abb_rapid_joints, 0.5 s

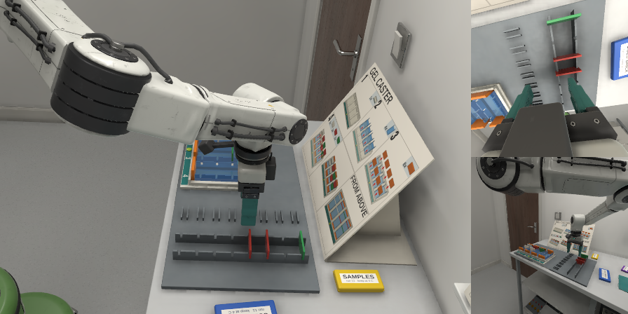R joints 61 90 -115 102 -96 65 -137, 741 -85 95, 0 0 -100, -1 -100 0, 72. Torso joints 557. Base. Camera 686 -802 707, 3 82 -57, 100 0 5
MoveAbsJ [60.8,89.5,-115.2,102.2,-96.3,65.5,-136.6], vmax, fine, tool0;
g_MoveTo 71.9;
Set_torso [556.9];
Set_base [0.0,0.0,0.0];

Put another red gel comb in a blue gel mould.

MoveAbsJ [64.2,87.8,-117.4,96.8,-96.0,63.1,-145.0], vmax, fine, tool0;
Set_base [0.0,0.1,0.0];
